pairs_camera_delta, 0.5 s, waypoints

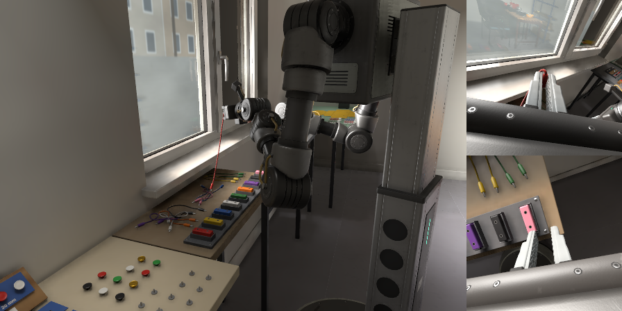R 170 -4 1426, -25 88 41, 46 -26 85, 22. L -17 -160 1179, -42 -9 90, 90 -18 40, 8. Base. Camera 1235, -2 -96 -27

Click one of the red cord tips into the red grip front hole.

R: position x=+0 y=+0 z=+0 | L: position x=+7 y=-25 z=-7 rotation rx=+7.0 ry=+0.9 rz=+6.4 grip=-8 | base forward=+0 left=+0 turn_left=+0.0
